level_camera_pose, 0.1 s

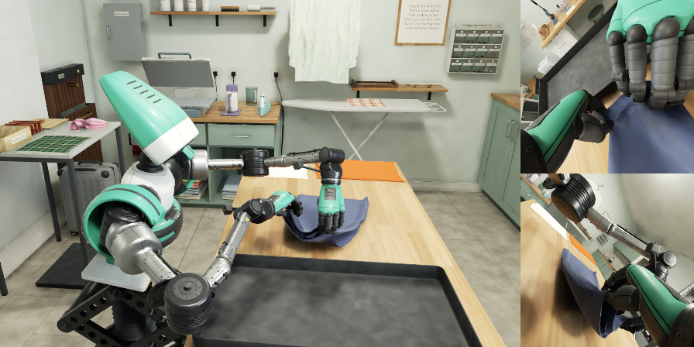R 90 610 1197, 50 77 39, 35 -59 73, 0, tips 15 50 123, 22 62 126, 4 60 126, -13 54 122, -28 56 109. L 194 640 1175, 3 98 21, 12 -21 97, 0, tips 17 -45 122, 21 -58 127, 4 -53 126, -13 -47 122, -28 -49 109. Base. Camera 879, 0 37 93, 100 0 0
R522652549550577539535441573000t500500500i500500500m500500500r500500500l500500500 L549660544503598521512479597000t500500500i500500500m500500500r500500500l500500500 B500500500

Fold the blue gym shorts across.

R522652549550578538535441573000t504528484i498481493m501490495 L549660543503598520511479597000t502476488i498524490m501509495
